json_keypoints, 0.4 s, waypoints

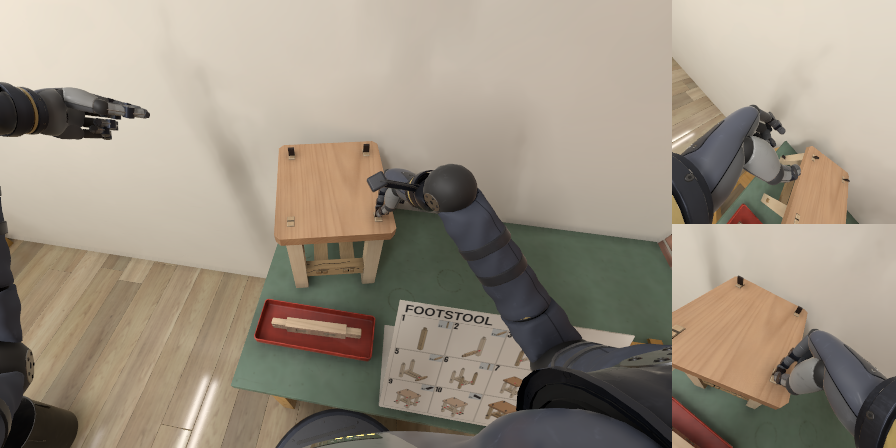R 511 -208 325, 10 25 -96, 98 -19 5, 0, tips 15 38 125, 17 53 126, 7 44 66, -10 40 58, -22 40 53. L 662 201 524, 22 -86 -45, -83 -41 38, 37, tips 15 -11 125, 15 -82 125, 6 -43 74, -10 -40 66, -21 -39 59. Base. Head -14 54. Camera 122 -17 842, 58 -14 -80, -24 -97 0
{"right": {"points": [498.7, -237.6, 441.1, 500.8, -206.3, 324.8, 520.4, -210.0, 325.9], "thumb": [15.3, 37.9, 124.6], "index": [16.6, 53.5, 126.2], "middle": [6.7, 44.0, 65.8], "ring": [-10.0, 40.2, 58.5], "little": [-21.6, 40.3, 53.1]}, "left": {"points": [636.0, 304.8, 578.4, 638.5, 189.6, 534.6, 685.5, 212.8, 512.9], "thumb": [15.0, -10.8, 124.6], "index": [15.4, -81.8, 125.2], "middle": [5.8, -43.3, 74.0], "ring": [-9.6, -40.4, 65.8], "little": [-20.9, -39.3, 59.2]}, "base": [0.0, 0.0, 0.000], "head": [-0.238, 0.935]}

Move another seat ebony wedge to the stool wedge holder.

{"right": {"points": [498.9, -237.5, 462.2, 500.9, -206.2, 345.9, 520.6, -209.9, 347.0], "thumb": [16.2, 48.2, 121.0], "index": [18.5, 40.9, 122.2], "middle": [6.7, 44.0, 63.3], "ring": [-10.0, 40.8, 57.2], "little": [-21.5, 40.9, 51.5]}, "left": {"points": [635.6, 305.0, 578.5, 638.0, 189.7, 534.8, 685.2, 213.0, 513.1], "thumb": [15.4, -10.6, 124.5], "index": [16.1, -82.0, 125.3], "middle": [5.8, -43.5, 73.6], "ring": [-9.7, -39.9, 65.2], "little": [-21.5, -39.4, 58.7]}}
